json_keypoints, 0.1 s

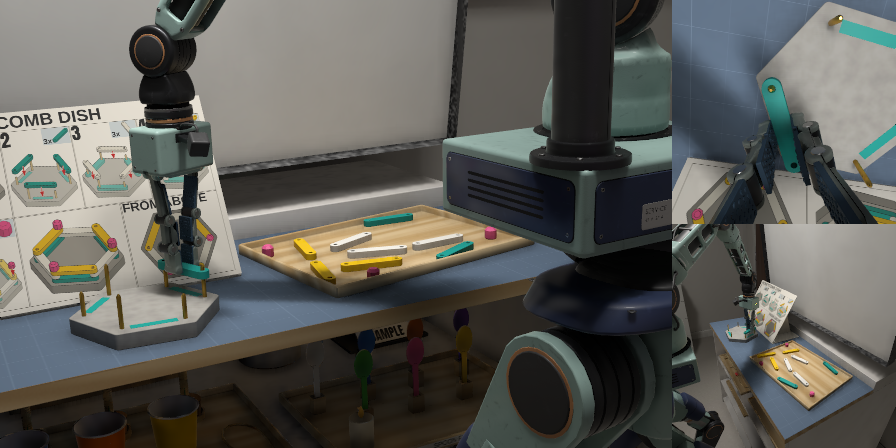R 453 357 74, 1 0 -100, -40 92 0, 17. Base. Camera -672 683 416, 86 -43 -26, -46 -89 -4
{"arm": {"points": [452.5, 357.3, 193.8, 460.6, 340.5, 73.8, 445.9, 374.4, 73.7]}, "base": [0.0, 0.0, 0.000]}

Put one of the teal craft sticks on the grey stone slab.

{"arm": {"points": [452.6, 357.6, 178.0, 457.0, 348.3, 58.0, 449.0, 366.6, 58.0]}}
